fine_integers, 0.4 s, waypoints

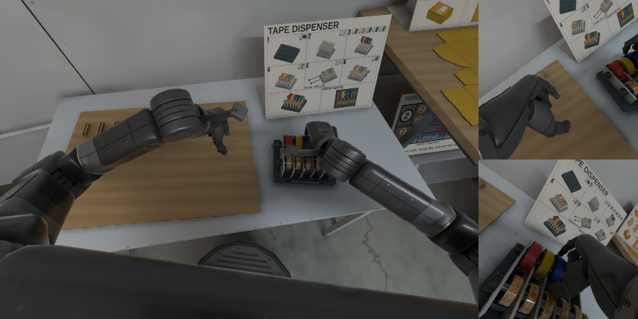R 473 -152 75, 26 1 -97, 97 5 26, 38, tips 12 11 125, 14 84 125, 6 44 66, -10 40 59, -21 40 53. L 396 89 158, -6 -24 -97, -100 -6 8, 32, tips 15 -14 124, 15 -79 125, 6 -44 74, -10 -40 67, -21 -39 59. Base. Head 7 58. Camera 77 9 621, 50 7 -87, 12 -99 0
47278,-15184,7498,20357,21329,2790,3751,1230,1146,12455,1426,8411,12532,647,4382,6592,-986,4046,5852,-2120,4028,5285,39608,8921,15751,21351,-19890,1794,3239,1511,-1413,12450,1508,-7935,12538,597,-4370,7410,-976,-3981,6658,-2104,-3896,5938,0,0,0,1251,10087

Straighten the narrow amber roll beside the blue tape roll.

47158,-15252,11462,20332,21300,2833,5657,1670,-415,12384,1527,9157,12532,647,4373,7281,-984,4038,6099,-2047,3814,5647,39657,8911,15735,21357,-19895,1784,3243,1516,-1421,12451,1507,-7917,12536,574,-4396,7448,-982,-3985,6608,-2077,-3889,5945,-1,-4,-3,1223,10084
